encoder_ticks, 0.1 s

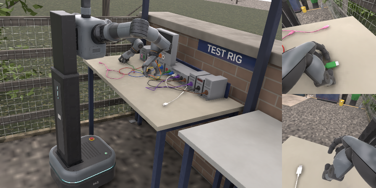R joints 84 110 -105 120 -86 102 45, 279 -437 990, 4 -47 -88, -97 19 -15, 18, tips 17 23 108, 26 71 109, 6 44 75, -13 40 67. L joints 79 29 -120 30 -64 97 22, 577 293 839, 10 45 -89, 99 2 12, 16, tips 18 -24 108, 26 -68 109, 6 -44 75, -13 -40 67. Torso joints 677. Base. Camera -771 -1588 1568, 59 70 -41, 78 -62 7
3004,3301,857,3413,1072,3209,2555,18,17,23,108,26,71,109,6,44,75,-13,40,67,2943,2374,688,2389,1319,3148,2304,16,18,-24,108,26,-68,109,6,-44,75,-13,-40,67,677,0,0,2048

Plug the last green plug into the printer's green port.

3004,3300,857,3412,1073,3209,2555,18,17,22,108,26,71,109,6,44,75,-13,40,67,2938,2375,694,2379,1325,3150,2287,16,18,-24,108,26,-69,109,6,-44,75,-13,-40,67,677,0,0,2048
